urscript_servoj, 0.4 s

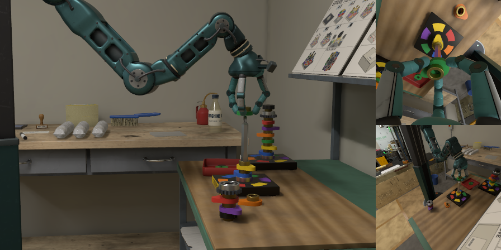R joints 38 37 94 12 -93 166, 516 -302 1120, 0 0 -100, -95 32 0, 39, tips 0 -27 152, 22 13 151, -27 16 152. Torso joints 823. Base. Camera -276 -1417 1250, 48 87 -13, 88 -48 0
servoj([0.6618, 0.6488, 1.6445, 0.2147, -1.6170, 2.8917])
rq_move(187)
set_thumb([0.000, -0.027, 0.152])
set_index([0.022, 0.013, 0.151])
set_middle([-0.027, 0.016, 0.152])
set_torso([0.823])
set_base([0.000, 0.000, 0.0000])

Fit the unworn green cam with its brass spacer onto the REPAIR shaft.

servoj([0.6670, 0.6369, 1.6292, 0.2186, -1.5905, 2.8913])
rq_move(213)
set_thumb([-0.001, -0.005, 0.141])
set_index([-0.003, 0.003, 0.138])
set_middle([0.003, -0.005, 0.134])
set_base([0.000, 0.000, -0.0001])
